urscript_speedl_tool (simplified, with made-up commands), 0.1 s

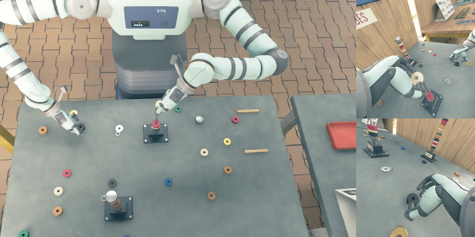R -283 1120 486, 43 88 21, 43 0 -90, 25, tips 13 13 90, 13 65 91, 5 37 63. L 23 877 466, -38 90 21, 42 -4 91, 16, tips 14 -18 91, 14 -57 92, 5 -37 56. Base. Camera 1142, 9 90 43, 100 -10 0

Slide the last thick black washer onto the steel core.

right: speedl(in_tool([-0.016, 0.003, 0.034, 0.00, 0.00, 0.00]), a=5)
right: rq_move(172)
right: set_thumb([0.000, 0.000, 0.000])
right: set_index([0.000, 0.000, 0.000])
right: set_middle([0.000, 0.000, 0.000])
left: speedl(in_tool([0.018, 0.001, 0.022, -0.03, -0.02, -0.03]), a=5)
left: rq_move(213)
left: set_thumb([0.000, 0.000, 0.000])
left: set_index([0.000, 0.000, 0.000])
left: set_middle([0.000, 0.000, 0.000])
set_base([0.000, 0.000, 0.00])
